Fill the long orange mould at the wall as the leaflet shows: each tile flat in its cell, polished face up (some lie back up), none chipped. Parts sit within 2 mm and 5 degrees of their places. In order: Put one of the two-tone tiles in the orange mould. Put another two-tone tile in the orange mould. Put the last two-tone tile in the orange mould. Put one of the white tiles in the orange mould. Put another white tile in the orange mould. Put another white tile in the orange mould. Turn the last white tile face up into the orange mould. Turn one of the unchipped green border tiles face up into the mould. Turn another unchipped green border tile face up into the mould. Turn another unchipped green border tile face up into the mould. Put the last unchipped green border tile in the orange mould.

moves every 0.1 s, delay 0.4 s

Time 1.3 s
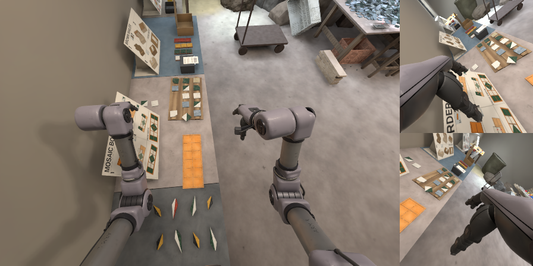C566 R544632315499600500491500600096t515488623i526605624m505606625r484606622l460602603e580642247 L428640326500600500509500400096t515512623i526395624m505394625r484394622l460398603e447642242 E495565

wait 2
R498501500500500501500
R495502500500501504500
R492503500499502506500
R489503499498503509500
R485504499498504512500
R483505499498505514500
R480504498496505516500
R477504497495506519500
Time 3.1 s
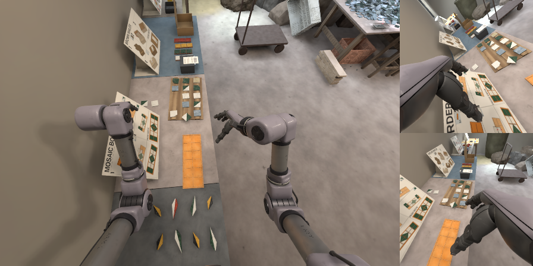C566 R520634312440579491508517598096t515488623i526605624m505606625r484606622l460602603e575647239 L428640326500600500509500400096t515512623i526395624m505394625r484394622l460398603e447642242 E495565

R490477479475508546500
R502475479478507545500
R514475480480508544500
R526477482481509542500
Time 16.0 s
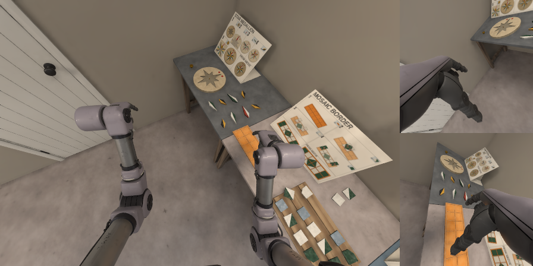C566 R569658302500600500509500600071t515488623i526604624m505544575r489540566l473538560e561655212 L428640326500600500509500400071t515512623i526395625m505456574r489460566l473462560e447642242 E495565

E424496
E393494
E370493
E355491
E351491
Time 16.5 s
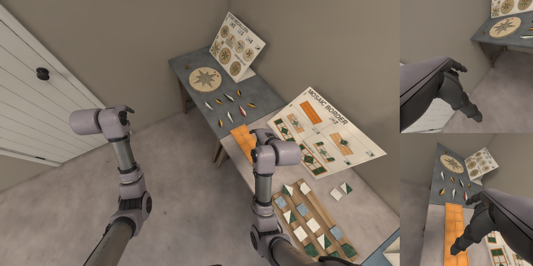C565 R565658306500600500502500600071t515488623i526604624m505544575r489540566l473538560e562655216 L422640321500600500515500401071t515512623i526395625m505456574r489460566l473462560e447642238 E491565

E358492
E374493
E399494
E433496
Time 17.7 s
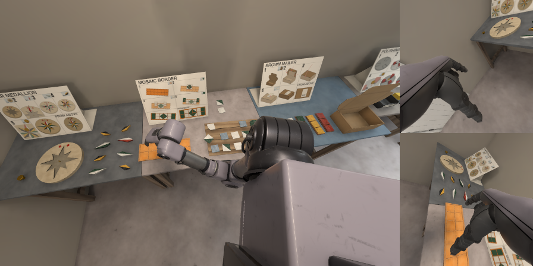C561 R454659314500600500407500537071t515488623i526604624m505544575r489540566l473538560e538656280 L391641185500600500598500480071t515512623i526395625m505456574r489460566l473462560e476643180 E422561

R524511505500510500500t500507501i499489501
R536516507500514500500t500510501i499487501
R543519510500517500500t500511500i499489496
R545521511500518500500t500510498i499489491
R545521510500518500500t500510493i499490487
R546521510500518500500t500511489i500496493
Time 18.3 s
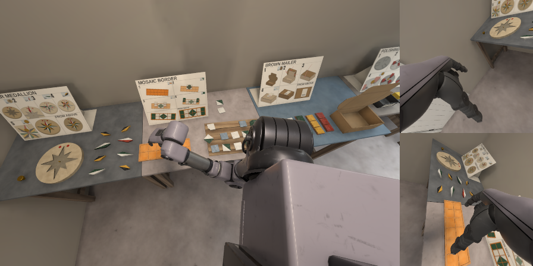C561 R458661315500600500410500543065t515491624i525597625m505544575r489540566l473538560e544656279 L391641185500600500598500480071t515512623i526395625m505456574r489460566l473462560e476643180 E422561

R545520510500518500500t500507492i500497494
R544520510500518499500t500505493
R545521510500519499500t500503500i500497499m500500499
R544521510500518500500t500509499i499491498m500500497r500500498l500500498
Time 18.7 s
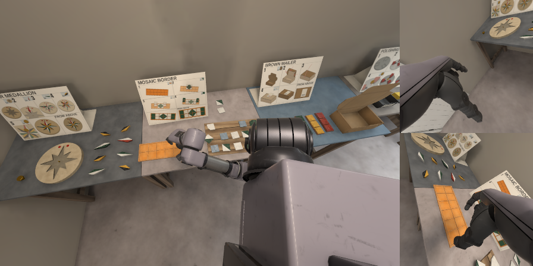C561 R478670319499600500425500566043t515505622i524582617m505544575r489540566l473538560e568653280 L391641185500600500598500480071t515512623i526395625m505456574r489460566l473462560e476643179 E422561

R545521510500518500500t500501497i500500499m500499500r500501500l500499500
R545520510500518500500t500504498i500496498m500500499r500500499l500500499
R545521510500519500500t500497496i500504499m500500501r500500501l500500501
R544520510500519500500t500498499i500503501
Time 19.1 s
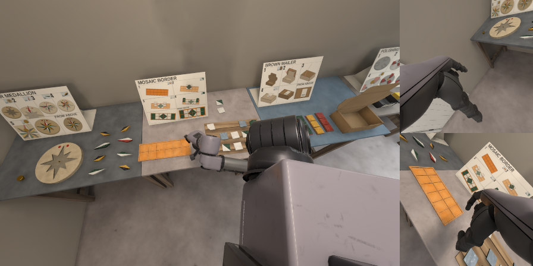C561 R497679324500600500446500584033t516513613i524579612m505544575r489540566l473538560e589643283 L391641185500600500598500480071t515512623i526395625m505456574r489460566l473462560e476643179 E422561

R545521510500518499500i500504501m500500501
R546521511500518499500
R543519510500518500500
R536516508500515500500
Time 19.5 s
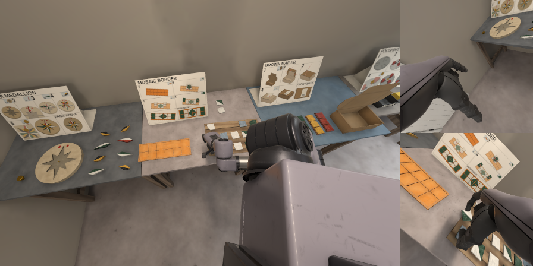C561 R517688328499600500471500596027t516517611i523575610m505544573r489540565l473537559e605630288 L391641185500600500598500480071t515512623i526395625m505456574r489460566l473462560e476643179 E422561

R526512506500511499500
R513506503
R504502501500502500500
hold
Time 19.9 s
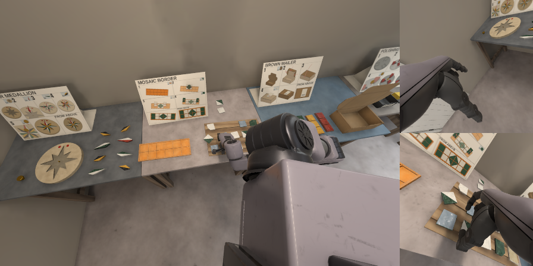C561 R537697333500600500498500600031t515515610i524578611m505544574r489540566l473538559e613619294 L391641185500600500598500480071t515512623i526395625m505456574r489460566l473462560e476643179 E422561

hold
hold
R501508500
R502516501
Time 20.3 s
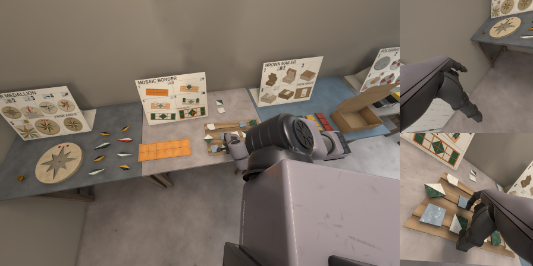C561 R544700334500600500508500600031t515515610i524578611m505544574r489540566l473538559e614616296 L391641185500600500598500480071t515512623i526395625m505456574r489460566l473462560e476643180 E422561

R503519501
R502517501
R501514501
R500510500
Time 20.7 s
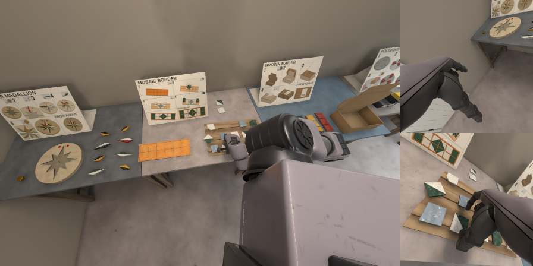C561 R544703334500600500508500600031t515514610i524578611m505544574r489540566l473538559e614616295 L391641185500600500598500480071t515512623i526395625m505456574r489460566l473462560e476643180 E422561

hold
hold
R500500500
hold
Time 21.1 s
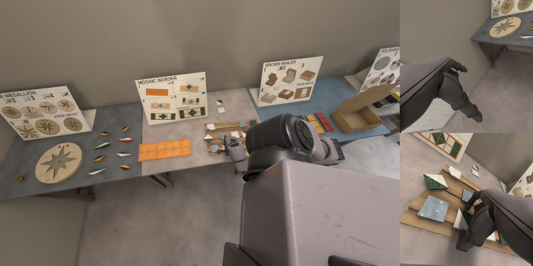C561 R545709335500600500508500600031t515514610i524578611m505544574r489540566l473538559e612620293 L391641185500600500598500480071t515512623i526395625m505456574r489460566l473462560e476643180 E422561

Rt500501498i500498498
Rt500504498i500495498
Rt500504499
Rt500504500i500495500
Rt500503500i500499500
Rt501506499i500496499m500500498r500500499l500500499
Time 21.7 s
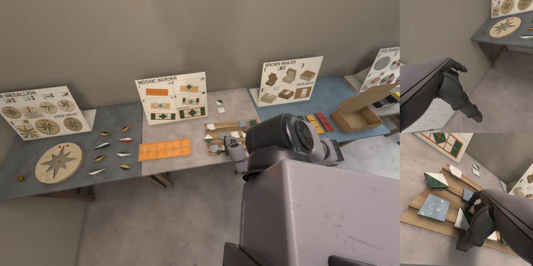C561 R545710335500600500508500600030t516515609i524577610m505544574r489540566l473538559e612621292 L391641185500600500598500480071t515512623i526395625m505456574r489460566l473462560e476643180 E422561

R501498500m500500497r500500497l500500498
R500487500m500500497l500500497
R497474500i499495499m500500497r500500497
R485467500t500506499m500500497r500501498l500500498
R470469498500499500500t500507498i499494498m500500497r500501498l500501498
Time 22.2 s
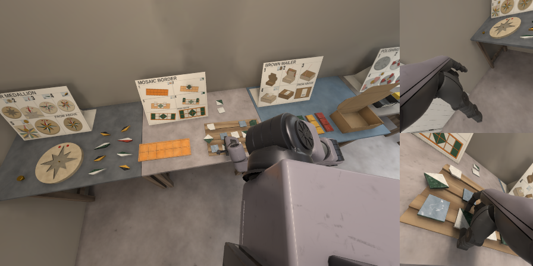C561 R545710335500600500508500600026t515518609i523574609m505544573r489540566l473538559e612621292 L391641185500600500598500480071t515512623i526395625m505456574r489460566l473462560e476643180 E422561

R456482496
R448495494500499499500t501508498i499492497m500500497r500501497l500501498
R444500494
R445501495500499500500t501509498i499490497m500501497r500501497l500501498
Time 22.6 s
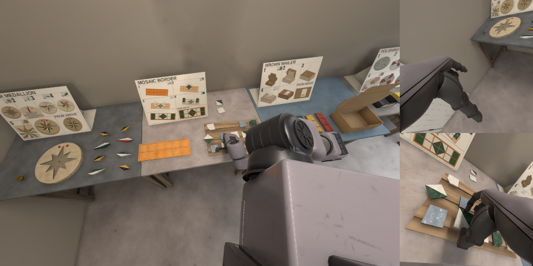C561 R541699334500600500508500600025t515519609i523575610m505544569r489541562l473538556e613617296 L391641185500600500598500480071t515512623i526395625m505456574r489460566l473462560e476643180 E422561

R445501495501498500500
R447501495t501511497i499489496m500501498r500501498l500501498
R446501494500499501500
R445501495500499501500
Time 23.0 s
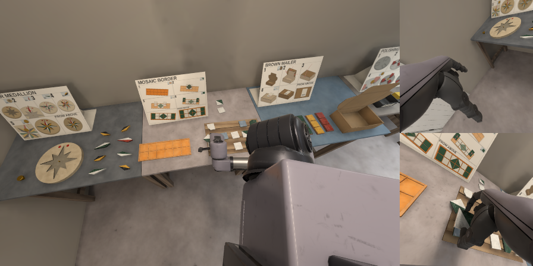C561 R518696332500600499506500600025t515519609i523575610m505544566r488542559l473539554e598636287 L391641185500600500598500480071t515512623i526395625m505456574r489460566l473462560e477643180 E422561

R445501495500499500500
R446501495500499500500
R447501495
R447501495500498501500
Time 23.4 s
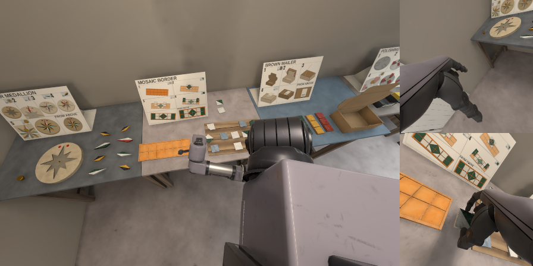C561 R495697330500600500504500600026t515519609i523575610m505545564r488543557l472540552e574651278 L391641185500600500598500480071t515512623i526395625m505456574r489460566l473462560e477643180 E422561

R447501495
R446501495500499500500
R448503495500499500500
R453508495
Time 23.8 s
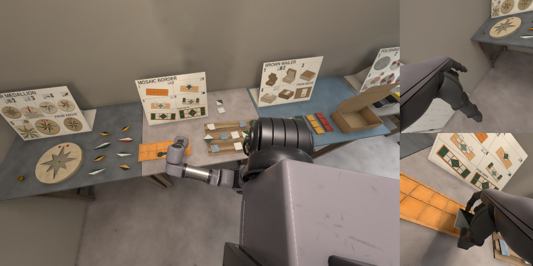C561 R471697328501600500503500600026t515519609i523575610m505545564r488543557l472540552e549656274 L391641185500600500598500480071t515512623i526395625m505456574r489460566l473462560e477643180 E422561

R470516497500499501500
R486521499
R498515500
R501505500
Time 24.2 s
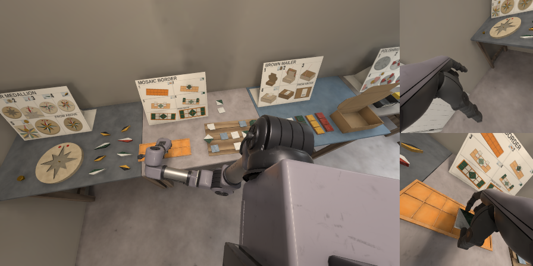C561 R448699325501600500501500600026t515519609i523575610m505545564r488543557l472540552e526654273 L391641185500600500598500480071t515512623i526395625m505456574r489460566l473462560e477643180 E422561

hold
Rt503511498m500500499r500500499l500501499
hold
hold
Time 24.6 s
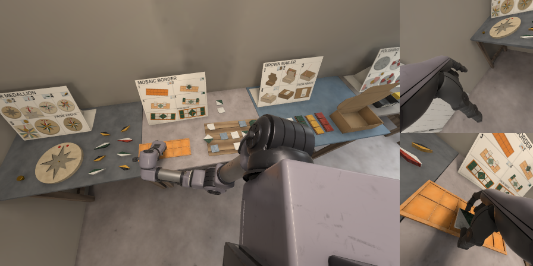C561 R442705325500600500500500600026t515519609i523575610m505545564r488543557l472540552e519652274 L391641185500600500598500480071t515512623i526395625m505456574r489460566l473462560e476643180 E422561

hold
R500505501
R501511501501500500500
R501513501
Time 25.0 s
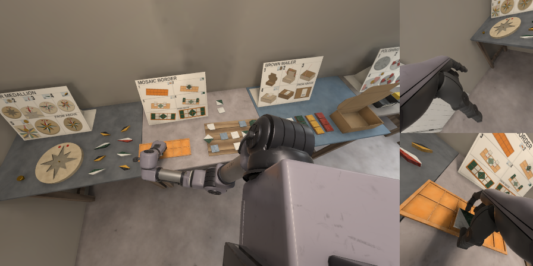C561 R442705325500600500500500600026t516519609i523575610m505545563r488543556l472541551e519653274 L391641185500600500598500480071t515512623i526395625m505456574r489460566l473462560e476643180 E422561

R501512500501501500500
R501510500
R500507500
R500504500
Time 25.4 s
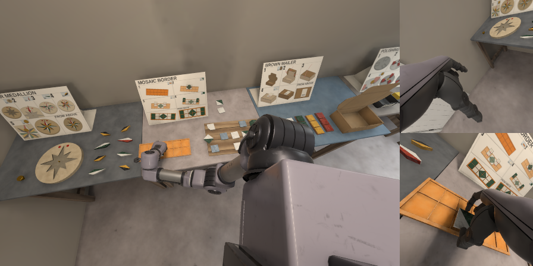C561 R442708325500600501500499600026t516519609i523575610m505545563r488543556l472541551e519653274 L391641185500600500598500480071t515512623i526395625m505456574r489460566l473462560e476643180 E422561

R500502500
hold
hold
R500500500t501506498i500494498
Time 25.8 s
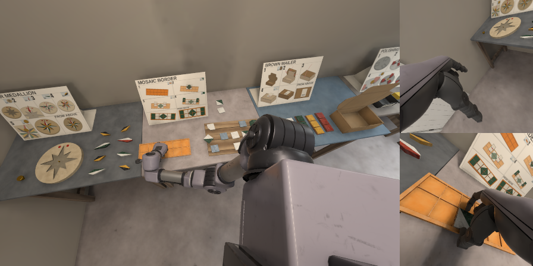C561 R442712325500600501501499600026t516519609i523575610m505545563r488543556l472541551e519653274 L391641185500600500598500480071t515512623i526395625m505456574r489460566l473462560e476643180 E422561

R500499500t499500500i500499500
Rt500499500i500501500
R500498500
R500497500t500498500i500502500
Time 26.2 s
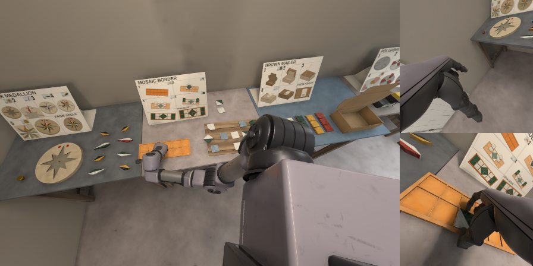C561 R442712325500600501501499600026t516519609i523575610m505545563r488543556l472541551e519653274 L391641185500600500598500480071t515512623i526395625m505456574r489460566l473462560e476643180 E422561

R500495500t500496501i500504502m500499505r500498504l500498503
R500488500i500503501m500498507r500497506l501497505
R500477500m500498508r500498508l501498505
R500466500t500499500m500500506l500499505
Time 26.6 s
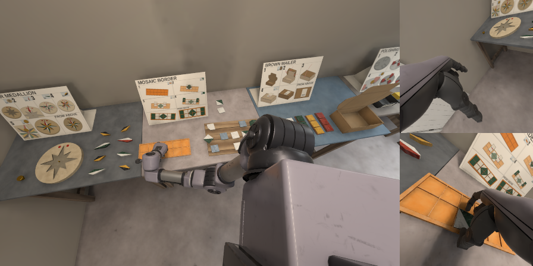C561 R442712325500600501501499600027t516518609i524575610m505545563r488543556l472541551e519653274 L391641185500600500598500480071t515512623i526395625m505456574r489460566l473462560e476643180 E422561

R500458500m500501504r500500504l500500504
R500456500
R499456500m500500502
R499465500r500500501
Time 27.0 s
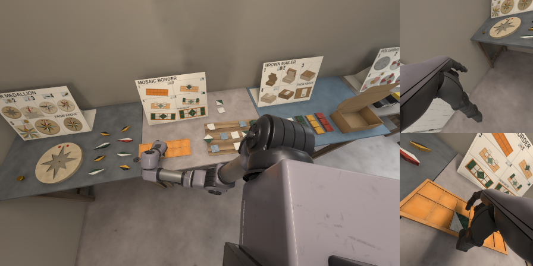C561 R442704325500600501501499600031t515515610i524579611m505543570r489540563l473538556e519653274 L391641185500600500598500480071t515512623i526395625m505456574r489460566l473462560e476643180 E422561

R500476500
R501487500
hold
hold
